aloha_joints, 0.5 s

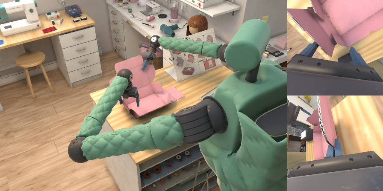R joints 74 20 -77 58 123 -80 -50, 937 21 175, -33 69 -64, 90 3 -44, 3. L joints 51 50 -56 114 70 -98 10, 700 244 132, 1 -6 -100, -70 -71 4, 100. Torso joints 749. Base. Camera -520 751 1251, 70 -35 -63, -48 -88 -4
[0.890, 0.868, -0.975, 1.989, 1.219, -1.717, 0.178, 0.90, 1.293, 0.351, -1.345, 1.014, 2.154, -1.399, -0.874, 0.02, 0.749, 0.000, 0.000, 0.000]

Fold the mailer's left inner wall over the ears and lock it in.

[0.884, 0.923, -1.069, 2.135, 0.963, -1.659, -0.003, 0.93, 1.293, 0.354, -1.347, 1.021, 2.147, -1.387, -0.867, 0.00, 0.749, 0.000, 0.000, 0.000]
